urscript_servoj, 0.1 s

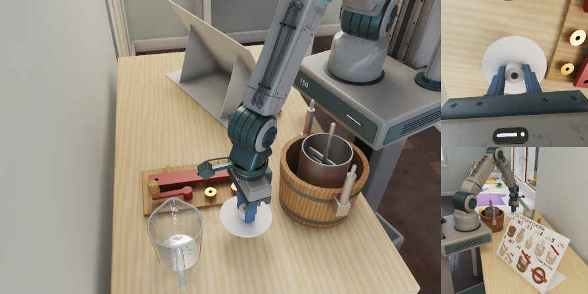R joints -27 46 -4 101 5 32 28, 538 210 84, 1 0 -100, -14 -99 0, 30. Torso joints 595. Base. Camera 839 640 724, -36 -66 -66, -87 49 0
servoj([-0.4654, 0.8038, -0.0675, 1.7706, 0.0859, 0.5616, 0.4831])
rq_move(185)
set_torso([0.595])
set_base([0.000, 0.000, 0.0000])

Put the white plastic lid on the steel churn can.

servoj([-0.4891, 0.6768, -0.0886, 1.8262, 0.0884, 0.6343, 0.5209])
rq_move(208)
set_base([0.000, 0.000, -0.0003])
